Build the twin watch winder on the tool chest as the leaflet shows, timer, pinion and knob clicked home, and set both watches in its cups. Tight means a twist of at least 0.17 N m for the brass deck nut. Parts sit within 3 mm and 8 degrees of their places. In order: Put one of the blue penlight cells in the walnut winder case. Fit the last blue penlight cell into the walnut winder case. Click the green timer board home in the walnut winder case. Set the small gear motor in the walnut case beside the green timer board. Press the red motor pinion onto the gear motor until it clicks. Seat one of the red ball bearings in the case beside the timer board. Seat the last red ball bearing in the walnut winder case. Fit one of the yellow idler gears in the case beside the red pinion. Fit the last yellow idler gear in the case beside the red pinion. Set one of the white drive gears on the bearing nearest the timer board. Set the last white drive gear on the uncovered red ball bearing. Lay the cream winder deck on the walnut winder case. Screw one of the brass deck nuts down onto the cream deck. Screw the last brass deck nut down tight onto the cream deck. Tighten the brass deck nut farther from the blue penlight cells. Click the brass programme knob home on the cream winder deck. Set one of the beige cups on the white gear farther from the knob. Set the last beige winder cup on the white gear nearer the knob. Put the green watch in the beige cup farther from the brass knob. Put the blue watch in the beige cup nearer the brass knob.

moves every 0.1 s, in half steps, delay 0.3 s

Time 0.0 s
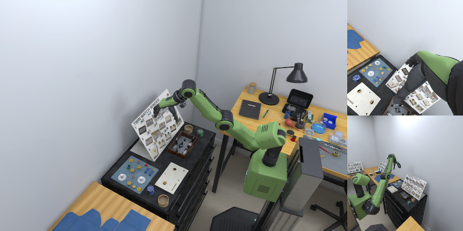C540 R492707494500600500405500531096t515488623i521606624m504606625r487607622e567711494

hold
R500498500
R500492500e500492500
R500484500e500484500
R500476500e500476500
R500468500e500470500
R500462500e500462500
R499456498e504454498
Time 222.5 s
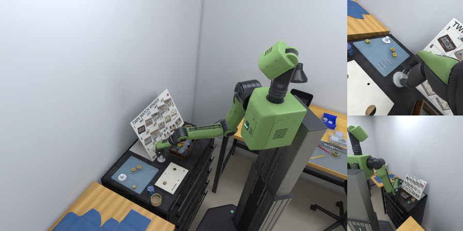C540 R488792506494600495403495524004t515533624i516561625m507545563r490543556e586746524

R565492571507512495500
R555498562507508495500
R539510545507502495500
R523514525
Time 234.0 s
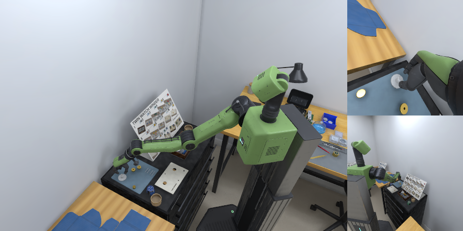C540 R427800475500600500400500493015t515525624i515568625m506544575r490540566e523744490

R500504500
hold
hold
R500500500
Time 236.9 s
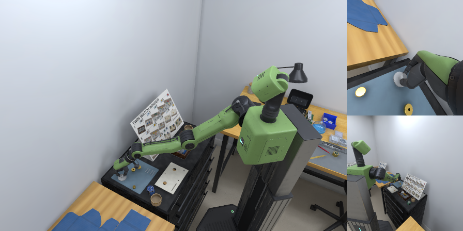C540 R427804475499600500400499492004t515533624i516561625m507544564r490542556e522743490

R500466500
R500444500500502500500
R500430500
R500428500
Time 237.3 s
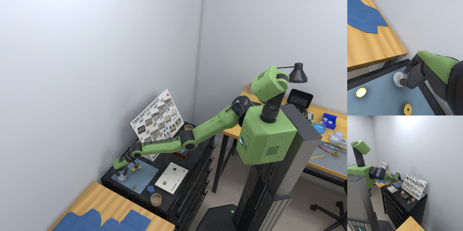C540 R427800474499600500400499492005t515533624i516561625m507545563r490543555e523744490

R500442500
R500466500
hold
hold
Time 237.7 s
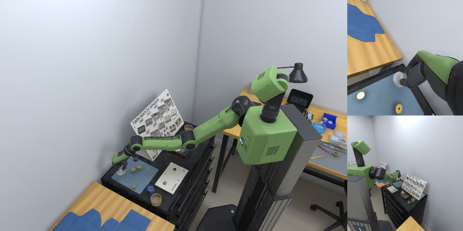C540 R427788474499600500400499493005t515533624i516561625m507545563r490543555e523745490

hold
B500500498
B500500488
B500500472
R502500504 B500500456
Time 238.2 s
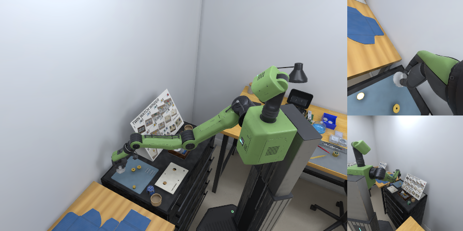C540 R427785475500600500400500493005t515533624i516561625m507545563r490543555e523744490

B500500451
B500500457
B500500474
R499498494
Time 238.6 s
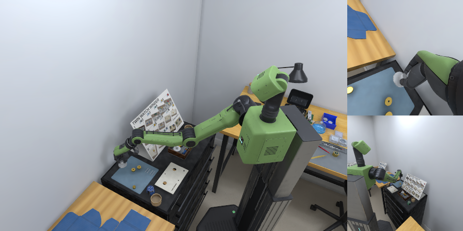C540 R429785488500600501400500500005t515533624i516561625m507545563r490543555e526744497

hold
hold
hold
R501500502
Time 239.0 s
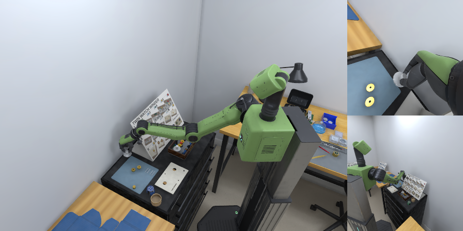C540 R432785504500600500400500509005t515533624i516561625m507545563r490543555e529744504

R500500500
hold
hold
hold
